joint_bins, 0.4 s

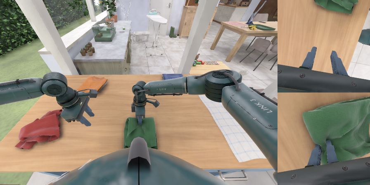R joints 81 9 -110 76 -80 73 -26, 415 -7 845, -26 -1 -97, -97 -2 26, 15. L joints 88 67 -98 127 88 -74 -31, 355 223 964, 0 -18 -98, -100 -1 0, 38. Torso joints 443. Base. Head 0 45. Camera 111 0 1373, 71 0 -70, 0 -100 0

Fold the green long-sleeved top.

129 130 128 134 127 127 132 7 128 128 128 128 128 128 128 87 128 128 128 128 128 128
